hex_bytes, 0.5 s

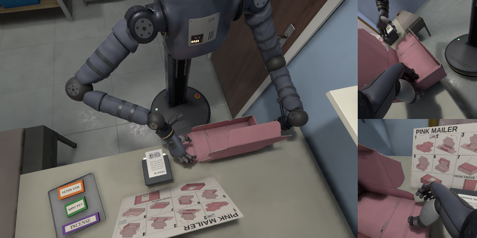R 87 827 204, 63 77 13, 19 1 -98, 60, tips 15 9 124, 21 84 125, 4 85 125, -13 85 121, -28 87 109. L 416 883 297, 7 100 1, 98 -7 19, 20, tips 14 -27 125, 21 -63 126, 3 -63 125, -13 -63 122, -27 -61 109. Base. Camera 1739, 3 92 39, 100 -4 0

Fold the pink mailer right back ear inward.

80A89B8038008008005E88008008008008008008008008008008008008008008007EE7B08228008008009997F980A80A8017E68018097E58018097DE8017F57A6802800800800
